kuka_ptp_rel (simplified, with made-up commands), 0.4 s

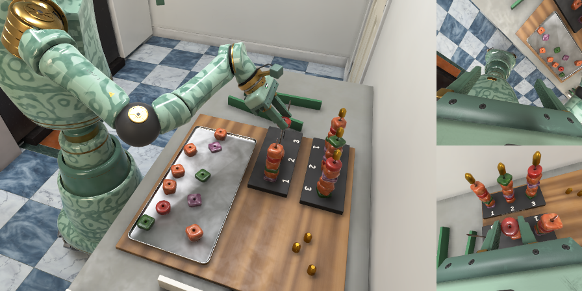R joints 62 45 -56 94 55 -99 -80, 630 -350 990, 61 -34 -71, -50 -87 -1, 35. L joints 132 1 -87 88 164 -115 127, 342 -67 1237, 0 0 -100, 0 -100 0, 110. Torso joints 346. Base. Camera 340 -984 1539, 12 71 -69, 98 -17 0

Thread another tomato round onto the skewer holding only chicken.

R: PTP_REL {A1 -4.36, A2 -1.46, A3 -2.81, A4 -4.50, A5 -8.03, A6 8.85, A7 -0.23}
R: GRIP(33.5)
